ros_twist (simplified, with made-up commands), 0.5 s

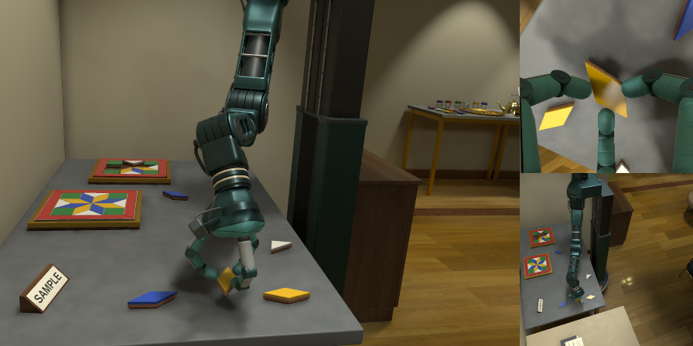R 252 488 37, 0 0 -100, 22 -98 0, 33, tips 0 -25 136, 23 13 137, -20 11 136. Base. Camera 420 1167 419, -28 -92 -27, -96 27 7

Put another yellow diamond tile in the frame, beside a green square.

twist: {linear: {x: 0.051, y: -0.224, z: 0.012}, angular: {x: 0.00, y: 0.01, z: -0.29}}
gripper: {position: 0.018}
thumb: {thumb_x: 0.000, thumb_y: 0.000, thumb_z: 0.000}
index: {index_x: -0.002, index_y: -0.002, index_z: -0.002}
middle: {middle_x: 0.000, middle_y: 0.000, middle_z: 0.000}
cmd_vel: {linear: {x: 0.000, y: 0.000}, angular: {z: 0.000}}
